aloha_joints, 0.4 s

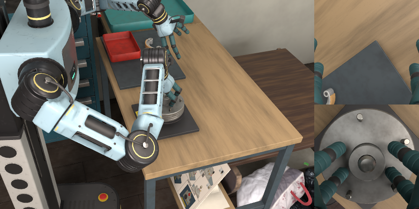R joints 56 17 -67 111 -127 91 -69, 409 62 110, 19 32 -93, 86 -51 0, 48, tips 19 -32 131, 19 33 131, -19 33 131, -19 -32 131. L joints 32 69 -27 130 -127 88 -71, 483 304 179, 54 8 -84, -35 -88 -31, 112, tips 19 66 131, 19 -66 131, -19 -66 131, -19 66 131. Torso joints 675. Base. Camera 297 -893 887, 7 76 -65, 100 -7 2
[0.563, 1.204, -0.471, 2.272, -2.215, 1.537, -1.234, 1.00, 0.019, 0.066, 0.131, 0.019, -0.066, 0.131, -0.019, -0.066, 0.131, -0.019, 0.066, 0.131, 0.969, 0.297, -1.163, 1.938, -2.213, 1.582, -1.202, 0.43, 0.019, -0.032, 0.131, 0.019, 0.033, 0.131, -0.019, 0.033, 0.131, -0.019, -0.032, 0.131, 0.675, 0.000, 0.000, 0.000]

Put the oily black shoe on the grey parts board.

[0.566, 1.201, -0.473, 2.270, -2.217, 1.540, -1.235, 1.00, 0.019, 0.066, 0.131, 0.019, -0.066, 0.131, -0.019, -0.066, 0.131, -0.019, 0.066, 0.131, 0.965, 0.302, -1.166, 1.939, -2.216, 1.575, -1.203, 0.32, 0.019, -0.023, 0.131, 0.019, 0.024, 0.131, -0.019, 0.024, 0.131, -0.019, -0.023, 0.131, 0.675, 0.000, 0.000, 0.000]
